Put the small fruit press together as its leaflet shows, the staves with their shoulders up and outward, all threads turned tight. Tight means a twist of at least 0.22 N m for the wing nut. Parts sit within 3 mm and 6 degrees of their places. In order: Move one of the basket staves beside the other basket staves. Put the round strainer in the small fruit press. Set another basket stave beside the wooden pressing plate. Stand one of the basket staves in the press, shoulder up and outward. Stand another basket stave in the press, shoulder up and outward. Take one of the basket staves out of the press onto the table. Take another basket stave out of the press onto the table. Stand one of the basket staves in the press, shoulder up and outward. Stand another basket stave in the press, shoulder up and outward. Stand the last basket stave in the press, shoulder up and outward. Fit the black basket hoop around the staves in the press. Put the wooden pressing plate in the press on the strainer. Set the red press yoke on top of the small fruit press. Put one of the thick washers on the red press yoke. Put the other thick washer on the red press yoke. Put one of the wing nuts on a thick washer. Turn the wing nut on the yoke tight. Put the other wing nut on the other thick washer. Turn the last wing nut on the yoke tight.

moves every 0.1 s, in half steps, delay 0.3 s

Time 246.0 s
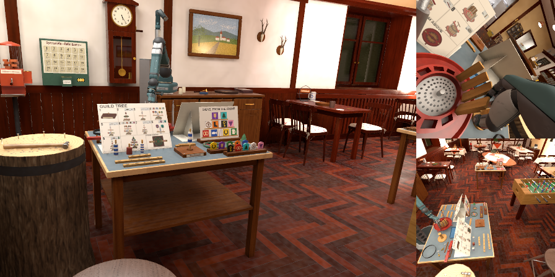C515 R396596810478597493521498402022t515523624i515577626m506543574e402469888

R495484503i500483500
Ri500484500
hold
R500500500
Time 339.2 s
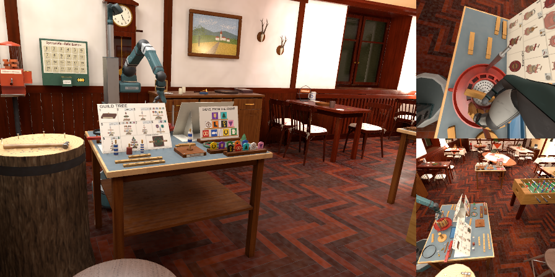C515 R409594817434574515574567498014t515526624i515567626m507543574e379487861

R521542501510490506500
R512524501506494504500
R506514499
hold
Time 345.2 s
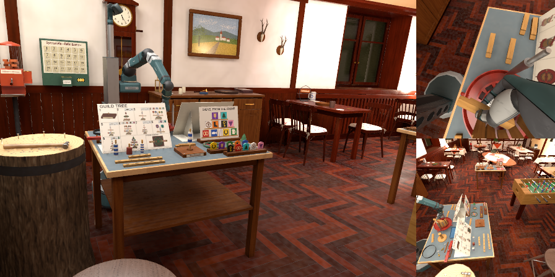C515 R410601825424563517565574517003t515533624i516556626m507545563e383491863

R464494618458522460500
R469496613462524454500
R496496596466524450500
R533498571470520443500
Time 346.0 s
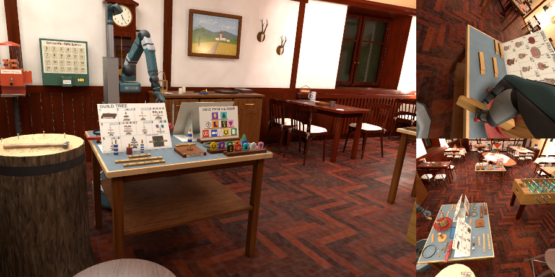C515 R408600864477597491592518465003t516533624i516556626m507545563e373459891

R602516566498498432500
R589524581504494431500
R572532592508490434500
R557536597511486437500
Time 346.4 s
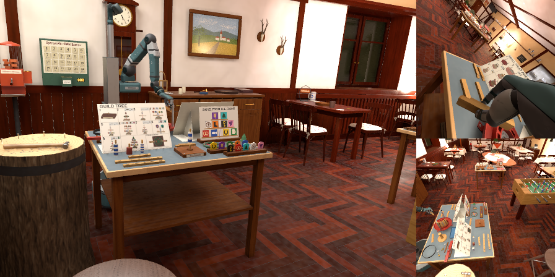C515 R432600873523596484588473461003t516533624i516556626m507545563e390472892

R539534583512486447500
R525528564510488462500
R513516536506492477500
R505508515
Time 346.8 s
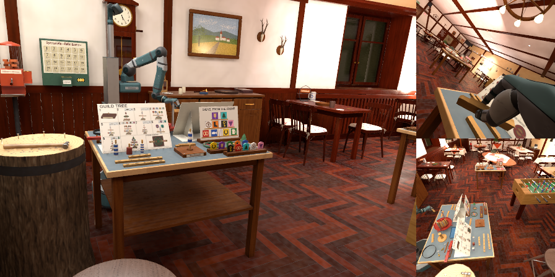C515 R447605892564576494570438463003t516533624i516556626m507545563e410499899

hold
hold
hold
Rt502514496
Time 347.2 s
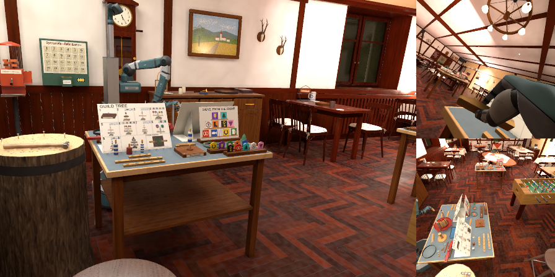C515 R450607899574567499562431464003t516533624i516556626m507545563e413507901

B502500500
B509500500
B519500501
B529500502
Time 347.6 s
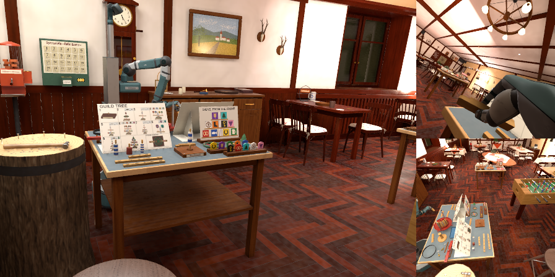C515 R450608899574567499562431464003t516533624i516556626m507545563e413507902

B538500502
B547500502
B555500502
B561500503
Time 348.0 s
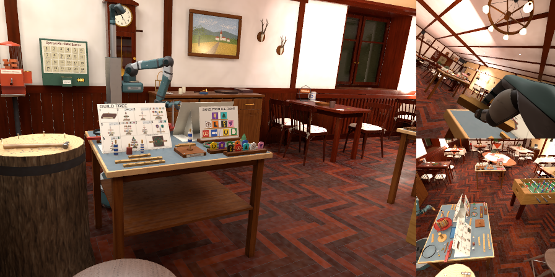C515 R458608903574567500562431464003t516533624i516556626m507545563e424507907

B565500503
B567500504
B568500504
B568500503
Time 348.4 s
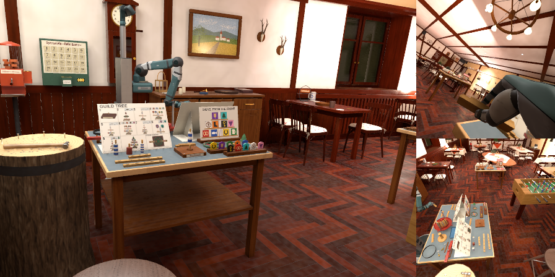C515 R480608915574567500562431464003t516533624i516556626m507545563e447507919

B565500503
B561500503
B555500503
B547500502
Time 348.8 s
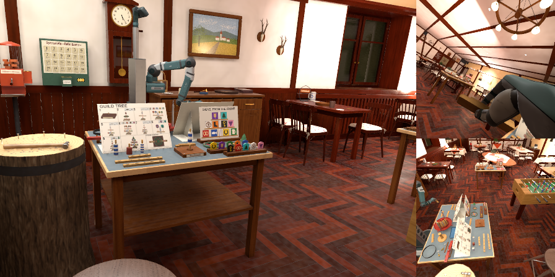C515 R507608929574567501563431465003t516533624i516556626m507545563e472507933

B539500502
B529500502
B520500501
hold
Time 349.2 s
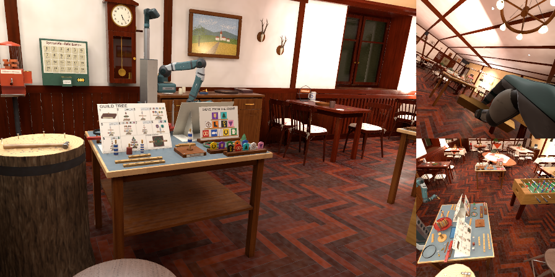C515 R527608941574567501563431465003t516533624i516556626m507545563e491507943

B502500494
B499500483
B500500469
R502500499 B500500456
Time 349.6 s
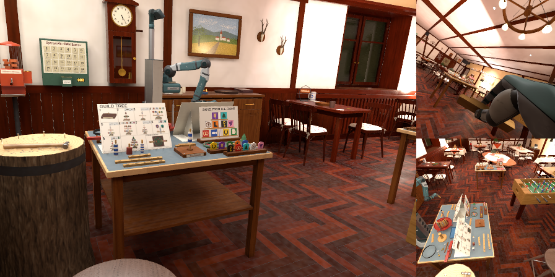C515 R533608944574567502563431466003t517533624i516556626m507545563e496507945

R499500498500500500500 B500500445
B500500436
R499500498 B500500429
B500500425
